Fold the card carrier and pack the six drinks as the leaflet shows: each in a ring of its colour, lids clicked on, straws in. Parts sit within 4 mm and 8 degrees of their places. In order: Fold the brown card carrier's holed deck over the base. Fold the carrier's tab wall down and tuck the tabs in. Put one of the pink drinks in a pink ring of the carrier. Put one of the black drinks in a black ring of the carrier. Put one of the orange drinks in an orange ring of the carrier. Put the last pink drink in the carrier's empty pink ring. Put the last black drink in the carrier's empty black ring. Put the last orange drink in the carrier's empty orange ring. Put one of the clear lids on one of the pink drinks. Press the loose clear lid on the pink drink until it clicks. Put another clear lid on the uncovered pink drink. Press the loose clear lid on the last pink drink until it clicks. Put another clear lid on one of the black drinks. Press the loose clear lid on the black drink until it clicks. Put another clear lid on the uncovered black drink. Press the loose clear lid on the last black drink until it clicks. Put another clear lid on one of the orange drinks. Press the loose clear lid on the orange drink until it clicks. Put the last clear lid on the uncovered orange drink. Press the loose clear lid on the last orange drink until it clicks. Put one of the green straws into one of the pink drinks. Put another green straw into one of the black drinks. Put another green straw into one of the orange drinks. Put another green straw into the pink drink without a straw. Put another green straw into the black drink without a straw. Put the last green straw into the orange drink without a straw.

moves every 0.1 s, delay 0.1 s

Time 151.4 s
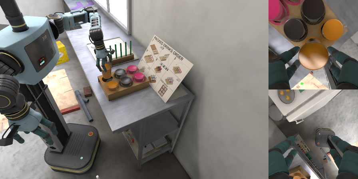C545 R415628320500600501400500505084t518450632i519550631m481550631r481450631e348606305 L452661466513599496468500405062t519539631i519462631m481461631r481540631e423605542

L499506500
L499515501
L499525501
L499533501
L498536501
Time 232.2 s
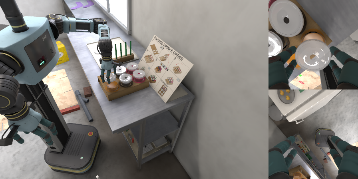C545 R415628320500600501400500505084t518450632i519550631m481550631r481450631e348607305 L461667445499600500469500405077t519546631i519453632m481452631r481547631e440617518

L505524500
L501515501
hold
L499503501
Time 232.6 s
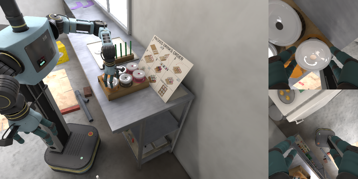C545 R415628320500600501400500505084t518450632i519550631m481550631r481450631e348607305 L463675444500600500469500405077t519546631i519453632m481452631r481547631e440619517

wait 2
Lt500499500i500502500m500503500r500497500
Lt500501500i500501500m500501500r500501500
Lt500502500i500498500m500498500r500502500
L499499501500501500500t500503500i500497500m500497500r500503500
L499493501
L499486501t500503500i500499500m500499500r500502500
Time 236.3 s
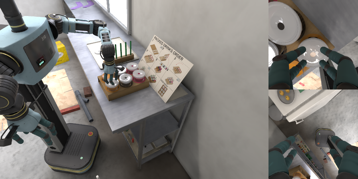C545 R415628320500600501400500505084t518450632i519550631m481550631r481450631e348606305 L463672444500600500468500405032t518524630i519476631m481476630r481524630e440618517

L499485502t500503501r500503501
L499485501
L497489501t500499500r500500501
Lr500499500
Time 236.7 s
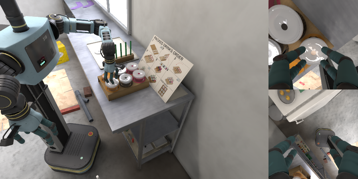C545 R415628320500600501400500505084t518450632i519550631m481550631r481450631e348607305 L463669444500600500469500405036t518526631i519475631m481475631r481526631e440617517

Lm500501500
hold
hold
L499489502t500512500i500488500m500488500r500511500
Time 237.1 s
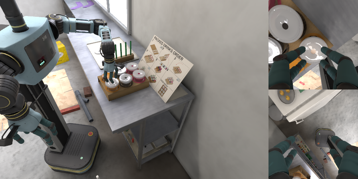C545 R415628320500600501400500505084t518450632i519550631m481550631r481450631e348607305 L463668444500600501469500405035t518525631i519475631m481475631r481525631e440616517

L498477504t500523500i500477500m500476500r500523500
L496462513t500527500i500473500m500472500r500527500
L493454526
L489458543i500489499
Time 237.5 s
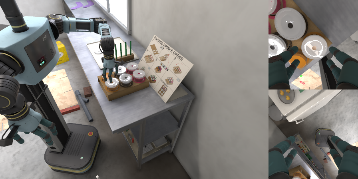C545 R415628320500600501400500505084t518450632i519550631m481550631r481450631e348607305 L463659447500600500469500405085t518551632i519451632m481450632r481549632e440613520

L485469558
L482482569
L481492574
L480497576500501501500
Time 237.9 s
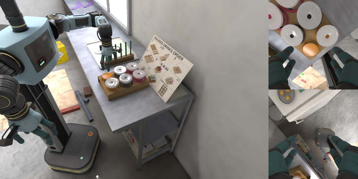C545 R415628320500600501400500505084t518450632i519550631m481550631r481450631e348607305 L458651466501600500468500405092t518554631i519446631m481446631r481553631e429609536

L480499577
L479500577
L478500577
L477500576
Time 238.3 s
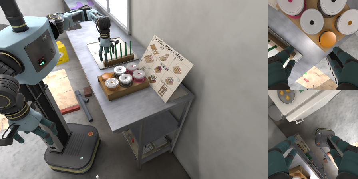C545 R415628320500600501400500505084t518450632i519550631m481550631r481450631e348607305 L452651489500600499468499405092t518554631i519446631m481446631r481553631e408604552

L476500576
L475500575e423477513
L473499574501501500500e425480505
L472499573
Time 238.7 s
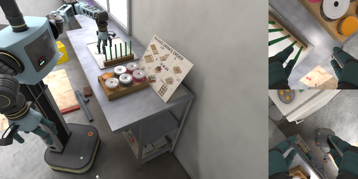C545 R415628320500600501400500505084t518450632i519550631m481550631r481450631e348606305 L445651513500600499467499406092t518554631i519446631m481446631r481553631e383596558

L470500573
L469503572
L469506571
L469515569501501500500e456493486
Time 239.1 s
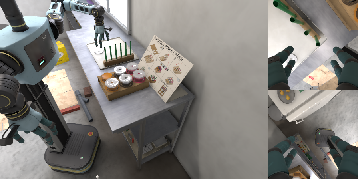C545 R415628320500600501400500505084t518450632i519550631m481550631r481450631e348606305 L436652535500600499467499406092t518554631i519446631m481446631r481553631e362591555

L471526565e466496488
L473538560e477499491
L475547556e487501495
L476552553e495503498
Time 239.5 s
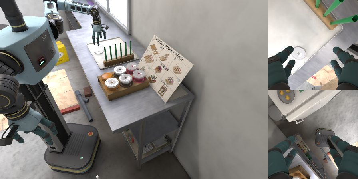C545 R415628320500600501400500505084t518450632i519550631m481550631r481450631e348606305 L428661555500600499466499406092t518554631i519446631m481446631r481553631e353590552

L477554551e501505501
L477554549e505508503
L478551546
L482543538
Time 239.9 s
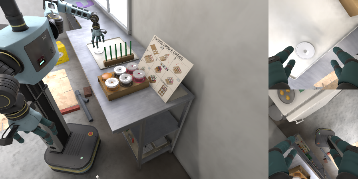C545 R415628320500600501400500505084t518450632i519550631m481550631r481450631e348606305 L421678570500600499466499406092t518554631i519446631m481446631r481553631e354592552

L486532529
L492520518
hold
hold
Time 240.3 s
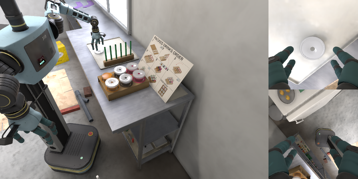C545 R415628320500600500400500505084t518450632i519550631m481550631r481450631e348606305 L418686578500600499466500406092t518554631i519446631m481446631r481553631e356594553

hold
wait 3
L500500499
L501500498
hold
